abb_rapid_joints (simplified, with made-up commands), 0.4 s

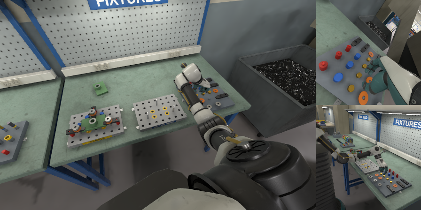R joints 27 29 68 -11 -92 81, 456 -569 936, 0 0 -100, -9 -100 0, 27, tips 15 25 125, 24 68 125, 6 68 126, -10 40 66, -21 39 60. Torso joints 437. Base. Head -30 50. Camera 59 -44 1535, 56 -32 -77, -50 -87 0
MoveAbsJ [26.8,29.3,68.1,-10.6,-92.4,81.3], v10, fine, tool0;
g_MoveTo 27.4;
Set_thumb [15.1,25.4,124.7];
Set_index [23.7,67.6,125.5];
Set_middle [6.0,68.0,125.7];
Set_ring [-9.7,40.0,66.1];
Set_little [-21.4,39.1,59.7];
Set_torso [436.7];
Set_base [0.0,0.0,0.0];
Set_head [-29.9,49.9];

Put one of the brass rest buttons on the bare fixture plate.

MoveAbsJ [31.2,25.5,66.8,-15.3,-96.9,83.0], v100, fine, tool0;
Set_thumb [15.2,25.9,124.5];
Set_middle [6.5,68.1,125.5];
Set_ring [-9.7,40.1,66.4];
Set_little [-21.0,39.1,59.0];
